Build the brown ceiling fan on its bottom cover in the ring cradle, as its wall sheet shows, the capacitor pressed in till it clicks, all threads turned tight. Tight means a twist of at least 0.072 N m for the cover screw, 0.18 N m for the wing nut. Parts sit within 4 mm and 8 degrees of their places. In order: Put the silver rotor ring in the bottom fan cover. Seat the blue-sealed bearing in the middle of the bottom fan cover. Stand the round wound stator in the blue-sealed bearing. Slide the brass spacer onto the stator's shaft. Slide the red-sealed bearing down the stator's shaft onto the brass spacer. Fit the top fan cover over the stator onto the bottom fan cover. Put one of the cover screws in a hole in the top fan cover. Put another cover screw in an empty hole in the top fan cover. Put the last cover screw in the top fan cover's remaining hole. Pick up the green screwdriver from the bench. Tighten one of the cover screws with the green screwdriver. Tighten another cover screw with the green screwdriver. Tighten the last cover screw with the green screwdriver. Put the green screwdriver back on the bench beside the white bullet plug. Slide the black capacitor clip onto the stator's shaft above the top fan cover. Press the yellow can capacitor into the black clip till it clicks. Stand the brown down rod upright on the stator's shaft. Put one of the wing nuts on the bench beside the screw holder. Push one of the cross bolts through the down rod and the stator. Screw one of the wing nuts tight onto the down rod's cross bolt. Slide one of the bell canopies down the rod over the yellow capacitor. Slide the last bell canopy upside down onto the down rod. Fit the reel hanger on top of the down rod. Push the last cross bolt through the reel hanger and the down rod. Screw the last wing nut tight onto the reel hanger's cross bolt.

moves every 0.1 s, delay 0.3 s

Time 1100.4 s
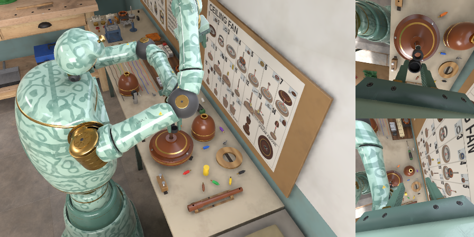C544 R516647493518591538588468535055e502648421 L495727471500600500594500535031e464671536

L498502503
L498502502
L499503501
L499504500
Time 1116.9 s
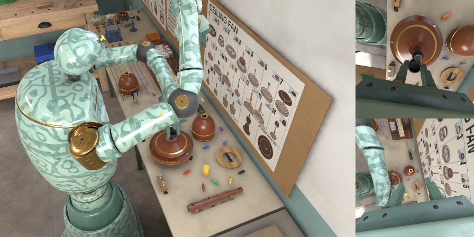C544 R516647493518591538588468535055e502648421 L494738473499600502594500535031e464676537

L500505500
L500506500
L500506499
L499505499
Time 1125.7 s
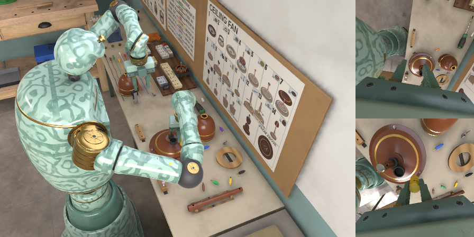C544 R503738466500600500599500514023e507699397 L461697503499600502594500534042e435645569

R493497504500495500500
hold
hold
hold
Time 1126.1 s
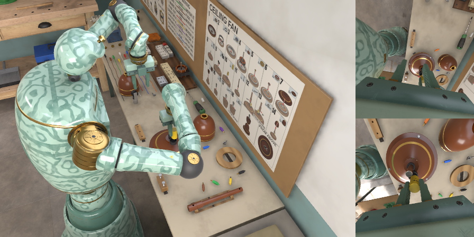C544 R495735472500600499593500537023e507698405 L461696503499600502594500534042e434644569

hold
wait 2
R499505499
R499510498
R499508498
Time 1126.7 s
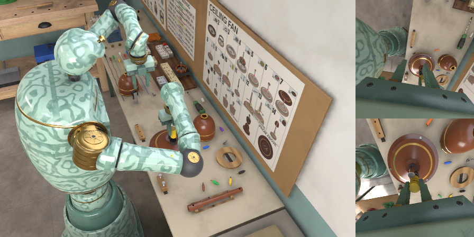C544 R494735472500600499593500537023e507698405 L461696503499600502594500534042e434644569

hold
hold
R499500500
R500501500
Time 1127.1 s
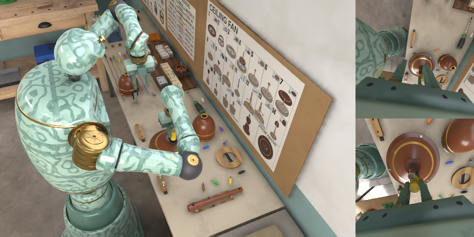C544 R494737472500600499593500537023e507701404 L461696503499600502594500534042e434644569

R500503500
R500504500
R499504500
R499503500
R499503500
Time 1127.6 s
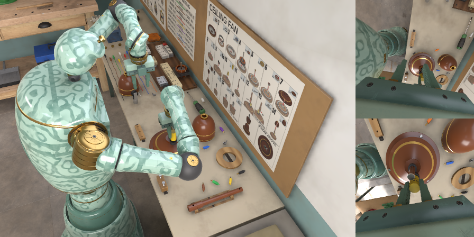C544 R494739472500600499593500537023e507701404 L461696503499600502594500534042e434644569

R499504500
R500504500
R500502500500499501500
hold
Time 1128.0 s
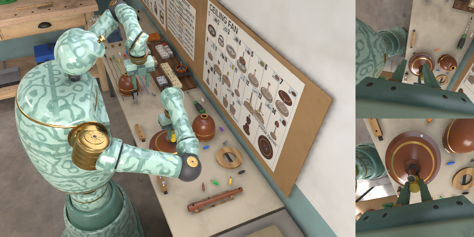C544 R494740472500600499593500537023e506703404 L461696503499600502594500534042e434644569

hold
hold
R499501500
R499503500
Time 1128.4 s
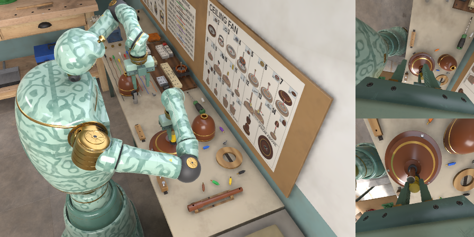C544 R494741472499600499593501538023e506704404 L461696503499600502594500534042e434644569

R499504500
R500504500
R500504500
R500505500
R500507500
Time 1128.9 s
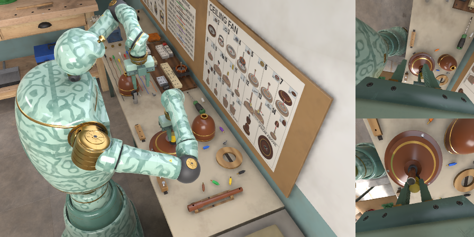C544 R494743472499600499592501538023e505705404 L461696503499600502594500534042e434644569

R500508500
R500510500
R500511500
R500500500
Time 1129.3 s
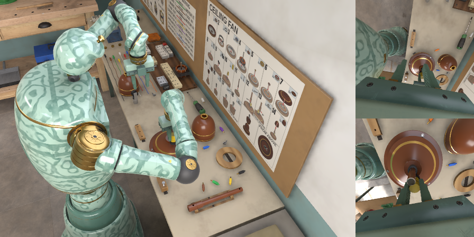C544 R494743472500600499592501538023e505706404 L460696503499600502594500534042e434644569

hold
hold
hold
hold
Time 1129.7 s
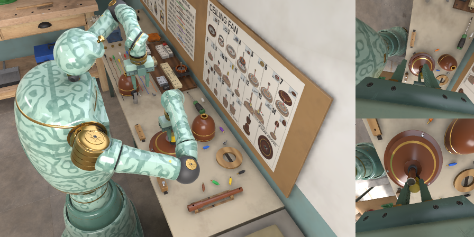C544 R494743472500600499592501538023e505706403 L461696503499600502594500534042e434645569

hold
R499500500500500500513
hold
hold
hold
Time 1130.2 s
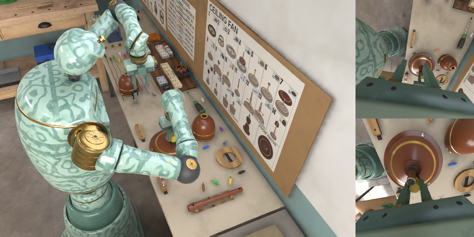C544 R494743472499600499593501538023e505705403 L461696503499600502594500534042e434644569

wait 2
R500488500500500500510
R500474499500501500500
R502461496500503500500
R506458490498507502500
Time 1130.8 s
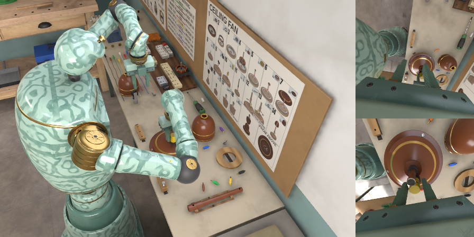C544 R494743472499600499593501538036e506704404 L461696503499600502594500534042e434644569

R517479473494519506500
R528506457490532509500
R533525449489539511500
R533531449489539511500
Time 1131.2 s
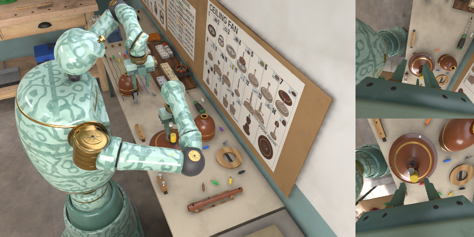C544 R495729470499600499594502534046e509692403 L461696503499600502594500534042e434644569

R531534450487538510500e491510467
R531533451485536508500e492508476
R531533451482535506500
R531533452480534506500
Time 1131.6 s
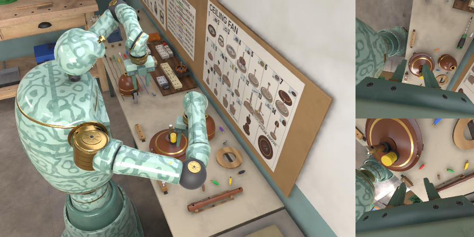C544 R508736451481598490597518483046e508690386 L461696503499600502594500534042e434645569

R530530455481532505500
R527526460482528504500
R521521468485522503500
R516515476489516502500
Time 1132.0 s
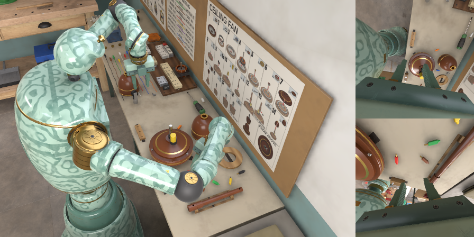C544 R520750430462591482572517433046e505693379 L461696503499600502594500534042e434644569

R511511484493511501500
R507507489495507500500
R503504495497503500500
hold
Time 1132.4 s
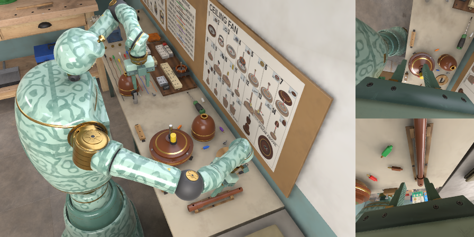C544 R530760415448583479542504409046e506695382 L461696503499600502594500534042e434644569

R500500500
hold
hold
hold
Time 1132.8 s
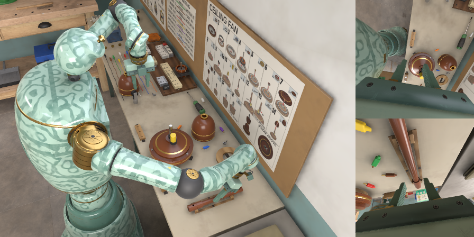C544 R532762413447582479538501407046e506696383 L461696503499600502594500534042e434644569

hold
R495508497500501500500
R490516495499502500500
R488519494
R489516495
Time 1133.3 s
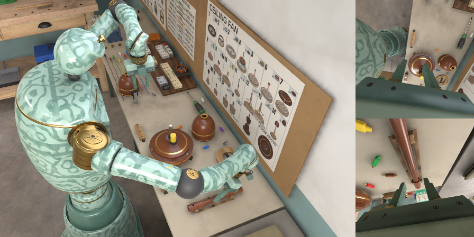C544 R532762413447582479538500407046e506696383 L461696503499600502594500534042e434644569

R491512497
R494508498
R497504499
hold
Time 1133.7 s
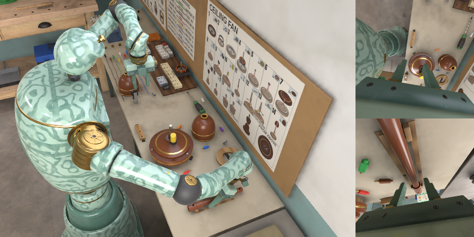C544 R527769411447582479536499407046e504699381 L461696503499600502594500534042e434644569

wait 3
R499501500
R499503500
R500504500
R500503500
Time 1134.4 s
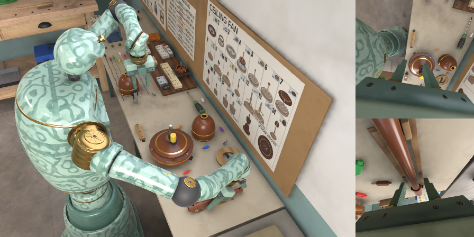C544 R526771411447582479536499407046e503701380 L461696503499600502594500534042e434644569

R500499500
hold
hold
hold
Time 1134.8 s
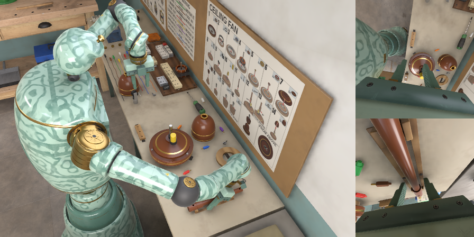C544 R526772411447582479536500407046e503701380 L460696503499600502594500534042e434644569

hold
hold
R500498499
R500496499
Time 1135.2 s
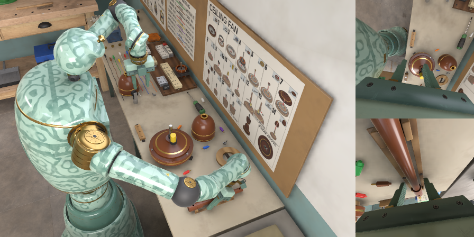C544 R526771411447582479536500407046e503701380 L461696503499600502594500534042e434644569

hold
hold
hold
R499499500500500500460
R499499500500500500460
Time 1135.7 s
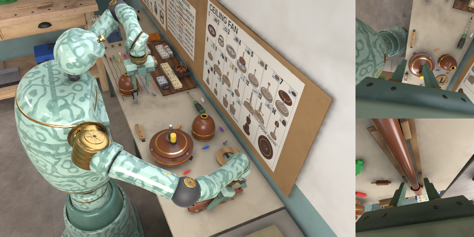C544 R526771410447582479536499407046e503701379 L461696503499600502594500534042e434644569

R499499500500500500466
R500500500
hold
hold
R500492500
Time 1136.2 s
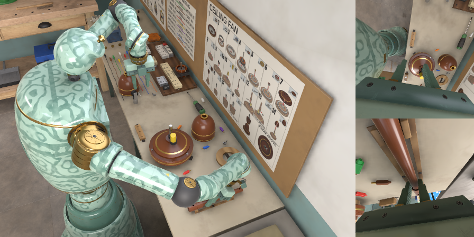C544 R526771410447582479536500407018e503700379 L461696503499600502594500534042e434644569

R500484500
R500479500
R499480500
R500484500
R500488500
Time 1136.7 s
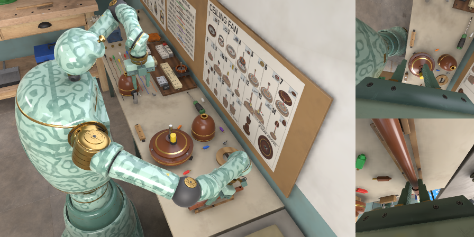C544 R526767410447582479536500407018e504699378 L461696503499600502594500534042e434644569

R500493500
R500496500
hold
hold
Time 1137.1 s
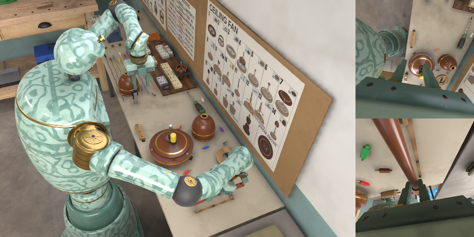C544 R526761410447582479536500407018e504695377 L461696503499600502594500534042e434644569

B499500500
B492497501
B480492502
B466488503
B456484504
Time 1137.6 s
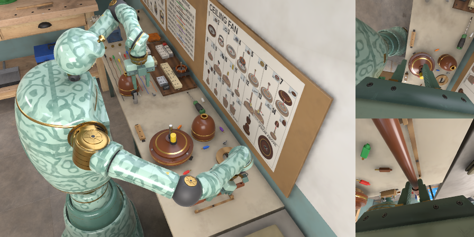C544 R526761410447582479536500407018e504695376 L461696503499600502594500534042e434644569

B452482504
B453482504
B458485503
B469489503
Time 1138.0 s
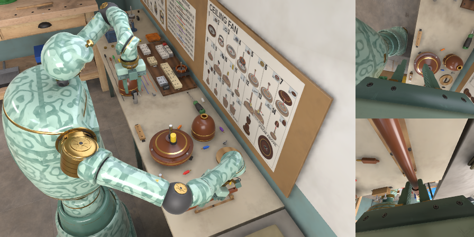C544 R516761403447582478537500407018e495695369 L450696495499600502594500535042e423644561

B483494502
hold
hold
hold
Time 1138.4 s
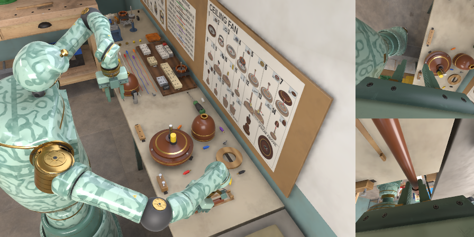C544 R503760391447582478538500407018e482695358 L436696483499600502593500536042e409644549

hold
hold
hold
R498493509503500495500 L504498509
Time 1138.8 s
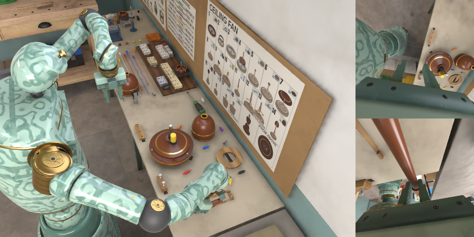C544 R502761391447582478538500408018e481695357 L435696483499600502593500536042e407644548

R495486519506500489500 L507496519
R492478530509500482500 L510494529
R491473538511500478500 L513493535
R491468544513499475500 L515493536
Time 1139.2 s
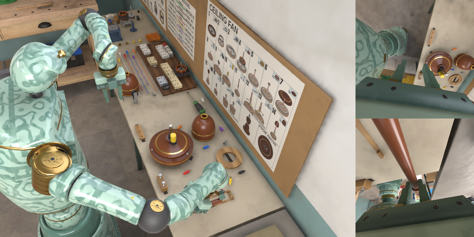C544 R502760392449583479538500408018e481694356 L436696484499600502593500536042e407645549

R490465548514499473500 L514493534
R489463550514499472500 L512494528
R489461550515499471500 L509495522
R490461550515499471500 L506496516
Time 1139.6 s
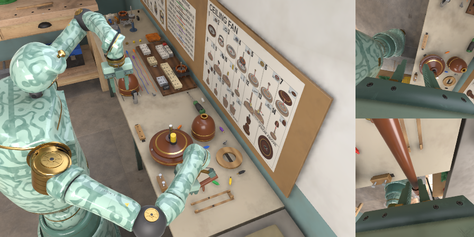C544 R499748410482598494539501408018e479690348 L442693499499600501593501536042e399648556

R489460550514499471500 L504497512
R489459550513499471500 L502498506
R489458549513499471500
R489461545513499473500 L500500500
